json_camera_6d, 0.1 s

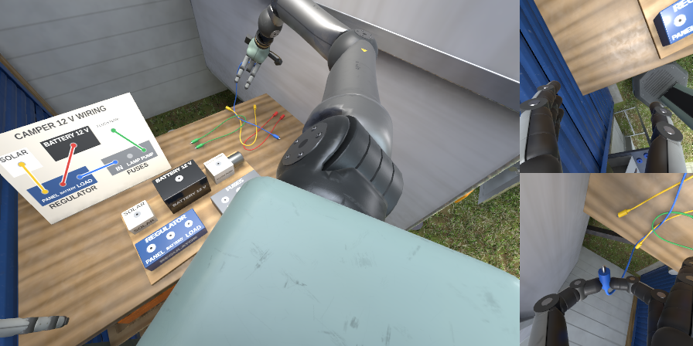R -32 -447 870, -28 6 96, -43 89 -18, 8, tips 0 -15 128, 23 103 128, 0 11 130, -23 103 128. L -442 272 369, -16 52 84, 98 0 18, 126, tips 0 76 145, 23 -74 147, 0 -74 147, -23 -74 147. Base. Head -63 54. Camera 679, 0 -59 -81
{"right": {"position": [-0.032, -0.447, 0.870], "rotation": [0.861, 0.459, 0.220, -0.428, 0.886, -0.177], "gripper": 0.008, "thumb": [0.000, -0.015, 0.128], "index": [0.023, 0.103, 0.128], "middle": [0.000, 0.011, 0.130], "ring": [-0.023, 0.103, 0.128]}, "left": {"position": [-0.442, 0.272, 0.369], "rotation": [-0.095, -0.851, 0.516, 0.983, 0.001, 0.182], "gripper": 0.126, "thumb": [0.000, 0.076, 0.145], "index": [0.023, -0.074, 0.147], "middle": [0.000, -0.074, 0.147], "ring": [-0.023, -0.074, 0.147]}, "base": [0.000, 0.000, 0.000], "head": [-1.105, 0.936]}

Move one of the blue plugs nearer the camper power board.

{"right": {"position": [-0.043, -0.472, 0.828], "rotation": [0.897, 0.345, 0.276, -0.330, 0.939, -0.099], "gripper": 0.000, "thumb": [0.000, -0.002, 0.120], "index": [0.023, 0.104, 0.128], "middle": [0.000, -0.010, 0.116], "ring": [-0.023, 0.104, 0.128]}, "left": {"position": [-0.442, 0.272, 0.369], "rotation": [-0.095, -0.852, 0.515, 0.983, 0.001, 0.182], "gripper": 0.126, "thumb": [0.000, 0.076, 0.145], "index": [0.023, -0.074, 0.147], "middle": [0.000, -0.074, 0.147], "ring": [-0.023, -0.074, 0.147]}, "base": [0.000, 0.000, 0.000], "head": [-1.105, 0.936]}
